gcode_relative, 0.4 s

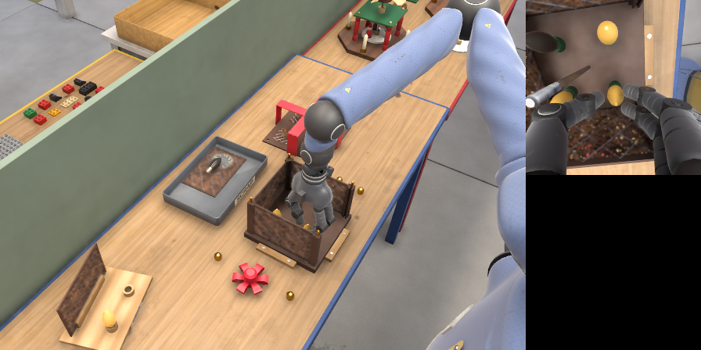R 582 -255 97, -1 1 -100, -100 9 1, 26, tips 0 -25 177, 15 23 178, -15 23 178. Base. Camera 172 504 1161, 41 -56 -72, -79 -61 2

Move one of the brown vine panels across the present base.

G91 G1 X3.9 Y-0.4 Z90.8 A0.0 B0.0 C0.0 S22.2
M100 (thumb) 0.0 0.1 -0.2
M100 (index) 0.0 0.2 0.0
M100 (middle) 0.0 0.2 0.0
